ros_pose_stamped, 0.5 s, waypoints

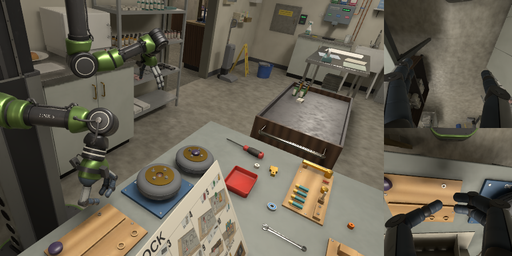R 459 -89 69, 11 5 -99, -11 99 4, 18, tips 0 -18 130, 12 17 130, -12 17 130. L 167 551 193, 4 13 -99, -98 17 -1, 126, tips 0 75 145, 12 -74 147, -12 -74 147. Base. Camera 879 -457 648, -35 79 -50, 88 46 12
right_pose: {position: {x: 0.4590, y: -0.0888, z: 0.0691}, orientation: {x: -0.051, y: 0.997, z: 0.023, w: 0.057}}
right_gripper: {position: 0.0178}
right_thumb: {thumb_x: 0.0000, thumb_y: -0.0179, thumb_z: 0.1295}
right_index: {index_x: 0.0115, index_y: 0.0174, index_z: 0.1305}
right_middle: {middle_x: -0.0115, middle_y: 0.0167, middle_z: 0.1301}
left_pose: {position: {x: 0.1669, y: 0.5506, z: 0.1931}, orientation: {x: -0.642, y: 0.764, z: 0.039, w: 0.056}}
left_gripper: {position: 0.1261}
left_thumb: {thumb_x: 0.0000, thumb_y: 0.0752, thumb_z: 0.1454}
left_index: {index_x: 0.0115, index_y: -0.0741, index_z: 0.1465}
left_middle: {middle_x: -0.0115, middle_y: -0.0741, middle_z: 0.1465}
base: {forward: 0.0000, left: 0.0000, turn_left: 0.000}

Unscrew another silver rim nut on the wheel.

right_pose: {position: {x: 0.4716, y: -0.0483, z: 0.1091}, orientation: {x: 0.477, y: 0.851, z: 0.173, w: 0.132}}
right_gripper: {position: 0.0174}
right_thumb: {thumb_x: 0.0000, thumb_y: -0.0179, thumb_z: 0.1298}
right_index: {index_x: 0.0115, index_y: 0.0173, index_z: 0.1303}
right_middle: {middle_x: -0.0115, middle_y: 0.0165, middle_z: 0.1302}
left_pose: {position: {x: 0.1666, y: 0.5502, z: 0.1934}, orientation: {x: -0.642, y: 0.764, z: 0.039, w: 0.056}}
base: {forward: 0.0007, left: -0.0002, turn_left: 0.000}
